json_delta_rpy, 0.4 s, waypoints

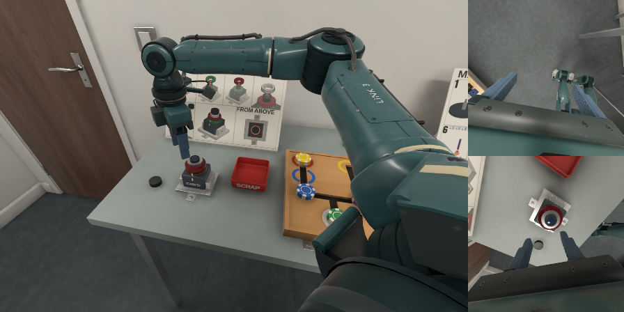R 515 -202 980, 0 0 -100, -99 12 0, 56. L 356 374 1072, 0 0 -100, 0 -100 0, 110. Base. Head -37 38. Camera 98 -52 1282, 62 -48 -62, -61 -79 0

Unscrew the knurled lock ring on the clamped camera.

{"right": {"position": {"x": -19.2, "y": -24.3, "z": -20.9}, "rotation": {"roll": -0.4, "pitch": 0.1, "yaw": -7.0}}, "left": {"position": {"x": -0.1, "y": -0.1, "z": 0.2}}, "base": {"forward": 0.1, "left": 0.0, "turn_left": 0.0}, "head": {"pan": 0.1, "tilt": 0.0}}
